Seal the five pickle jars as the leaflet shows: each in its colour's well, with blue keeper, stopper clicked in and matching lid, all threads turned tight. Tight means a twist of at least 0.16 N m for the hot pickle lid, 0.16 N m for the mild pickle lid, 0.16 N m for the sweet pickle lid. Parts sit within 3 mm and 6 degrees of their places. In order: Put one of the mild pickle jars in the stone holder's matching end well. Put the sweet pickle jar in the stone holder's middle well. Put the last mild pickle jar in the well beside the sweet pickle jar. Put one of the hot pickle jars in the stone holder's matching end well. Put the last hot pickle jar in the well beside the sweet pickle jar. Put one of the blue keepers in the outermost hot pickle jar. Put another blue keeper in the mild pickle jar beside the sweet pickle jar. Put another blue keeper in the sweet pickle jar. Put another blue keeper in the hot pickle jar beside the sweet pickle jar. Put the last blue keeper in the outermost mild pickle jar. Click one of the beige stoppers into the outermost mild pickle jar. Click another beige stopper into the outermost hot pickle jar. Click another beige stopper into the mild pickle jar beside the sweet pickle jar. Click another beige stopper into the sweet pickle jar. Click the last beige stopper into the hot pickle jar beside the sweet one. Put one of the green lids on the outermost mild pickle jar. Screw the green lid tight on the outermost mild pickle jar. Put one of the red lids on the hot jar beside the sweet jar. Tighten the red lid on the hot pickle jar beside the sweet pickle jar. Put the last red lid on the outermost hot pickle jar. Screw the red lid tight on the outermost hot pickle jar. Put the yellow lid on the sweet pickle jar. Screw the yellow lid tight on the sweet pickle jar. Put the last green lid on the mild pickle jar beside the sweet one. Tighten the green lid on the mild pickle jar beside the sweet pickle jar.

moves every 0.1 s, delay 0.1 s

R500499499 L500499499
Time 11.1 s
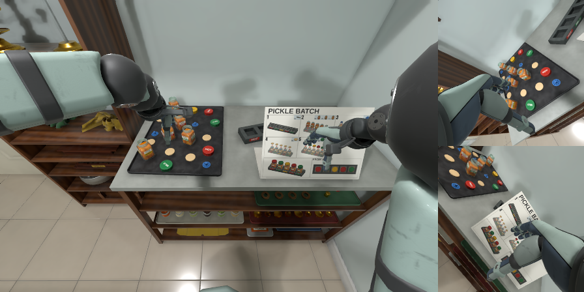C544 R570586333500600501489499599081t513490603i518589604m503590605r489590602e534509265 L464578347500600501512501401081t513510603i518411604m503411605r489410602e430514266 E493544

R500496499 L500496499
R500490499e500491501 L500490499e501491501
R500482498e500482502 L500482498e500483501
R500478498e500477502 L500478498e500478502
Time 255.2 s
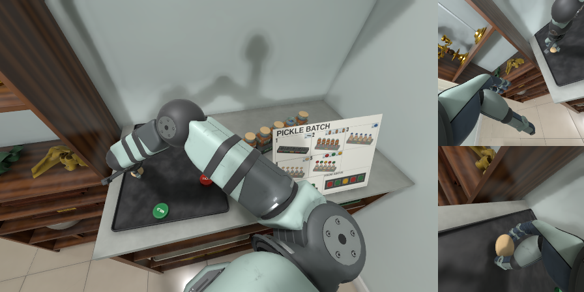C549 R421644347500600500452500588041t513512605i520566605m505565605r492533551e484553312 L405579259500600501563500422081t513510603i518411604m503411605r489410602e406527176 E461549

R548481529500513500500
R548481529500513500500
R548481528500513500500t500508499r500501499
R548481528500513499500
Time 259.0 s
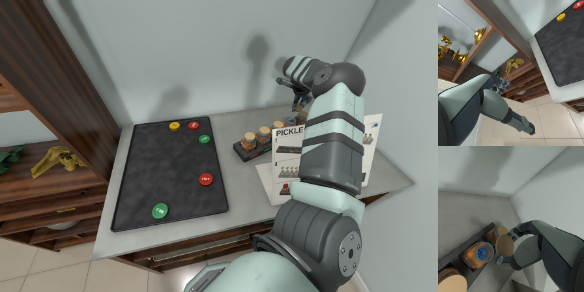C549 R592614411500600500583500555041t513512605i520566605m505565605r492535548e562545332 L405579259500600500563500422081t513510603i518411604m503411605r489410602e405527176 E461549

R498510499498500500500
R498517499495500501500
R498522499494500501500
R498523499495500501500
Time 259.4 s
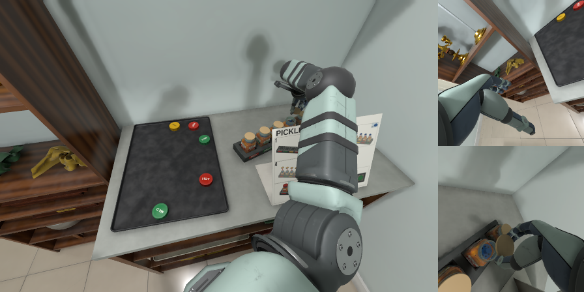C549 R591619411499600495583503555041t513512605i520566605m505565605r492535548e561548334 L405579259500600501563500422081t513510603i518411604m503411605r489410602e405527176 E461549

R498519499
R499512499
R500505498
R500501498
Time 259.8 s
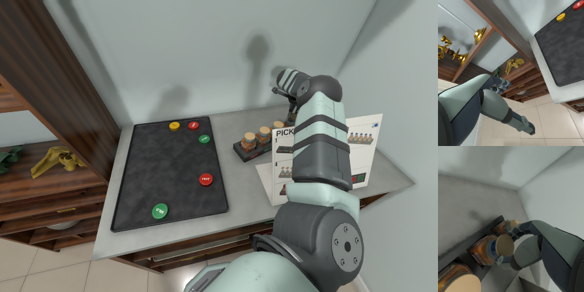C549 R590627411499600492583506555041t513512605i520566605m505565605r492535548e558554336 L405579259500600500563500422081t513510603i518411604m503411605r489410602e405527176 E461549

hold
hold
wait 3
R499498497
hold
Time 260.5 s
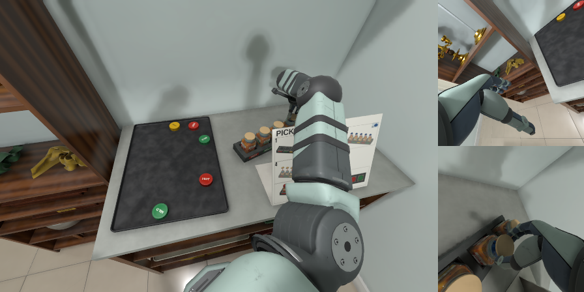C549 R590627411499600492583505555041t513512605i520566605m505565605r492535548e558554336 L405579259500600500563500422081t513510603i518411604m503411605r489410602e405527176 E461549

hold
hold
R499501498
R498503498
